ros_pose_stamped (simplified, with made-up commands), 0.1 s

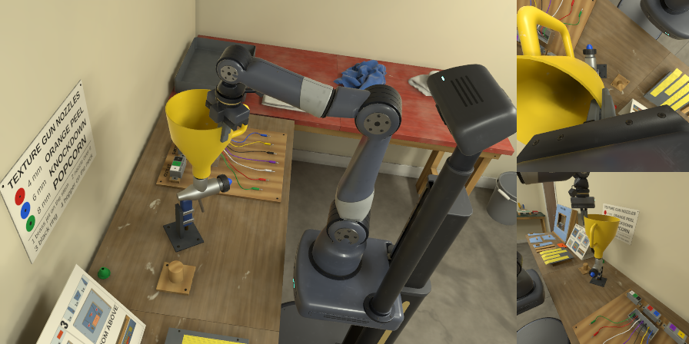R 433 -67 466, 8 -7 -99, -76 63 -11, 1. Base. Camera 318 822 1186, 1 -73 -68, -99 -11 10
pose: {position: {x: 0.4335, y: -0.0673, z: 0.4663}, orientation: {x: -0.424, y: 0.904, z: -0.051, w: 0.022}}
gripper: {position: 0.0008}
base: {forward: 0.0000, left: 0.0000, turn_left: 0.000}

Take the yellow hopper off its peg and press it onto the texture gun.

pose: {position: {x: 0.4340, y: -0.0678, z: 0.4639}, orientation: {x: -0.424, y: 0.903, z: -0.058, w: 0.029}}
gripper: {position: 0.0002}
base: {forward: -0.0001, left: -0.0001, turn_left: 0.000}
